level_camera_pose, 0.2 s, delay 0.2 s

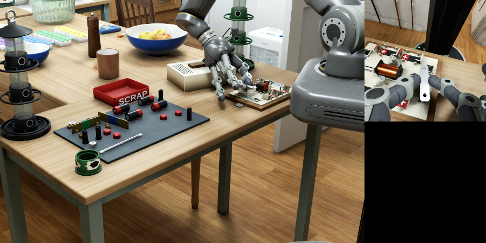R 203 581 1559, 62 64 -45, -55 -4 -83, 12, tips 0 -20 176, 30 103 172, 0 15 178, -30 112 168. Base. Camera 1403, 0 42 91, 100 -1 0
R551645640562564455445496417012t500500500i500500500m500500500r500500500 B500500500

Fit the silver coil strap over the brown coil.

R549645648562564455444496417000t500504499m500493498r500501500
